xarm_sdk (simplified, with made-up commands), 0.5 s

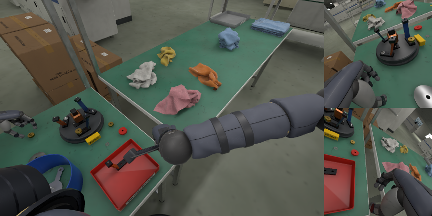R 363 119 949, 3 -2 -100, 82 57 1, 36, tips 15 21 124, 24 72 125, 6 72 125, -10 40 66, -21 40 59. L 262 698 891, -4 -25 -97, -98 19 -1, 23, tips 15 -20 124, 16 -73 125, 7 -43 71, -10 -41 61, -22 -40 56. Base. Head 20 48. Camera 124 27 1439, 63 23 -74, 34 -94 0
right.set_servo_cartesian([363.0, 119.4, 949.4, 179.2, 2.2, 124.8])
right.set_gripper_position(318)
right.move_thumb(14.9, 21.3, 124.1)
right.move_index(24.1, 72.3, 124.9)
right.move_middle(6.3, 72.1, 125.2)
right.move_ring(-10.1, 40.4, 66.1)
right.move_little(-21.2, 39.5, 59.1)
left.set_servo_cartesian([262.3, 698.3, 891.5, -179.6, -14.8, -101.1])
left.set_gripper_position(200)
left.move_thumb(15.1, -20.4, 124.1)
left.move_index(15.6, -72.9, 125.4)
left.move_middle(6.5, -43.1, 71.0)
left.move_ring(-9.9, -40.9, 60.9)
left.move_little(-21.7, -39.8, 55.6)
base.move(0.0, 0.0, 0.0)
head.move(20.1, 47.9)

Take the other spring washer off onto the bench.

right.set_servo_cartesian([363.1, 119.4, 949.1, 179.2, 2.2, 124.8])
right.move_thumb(14.5, 20.7, 124.2)
right.move_index(24.1, 72.4, 124.9)
right.move_ring(-10.1, 40.4, 66.2)
right.move_little(-20.9, 39.5, 59.1)
left.set_servo_cartesian([266.6, 696.8, 895.2, -179.6, -14.8, -101.1])
left.set_gripper_position(202)
left.move_thumb(15.2, -19.9, 124.1)
left.move_index(14.6, -72.9, 125.4)
left.move_middle(6.5, -43.2, 73.9)
left.move_ring(-9.9, -40.8, 65.2)
left.move_little(-21.8, -40.0, 58.0)
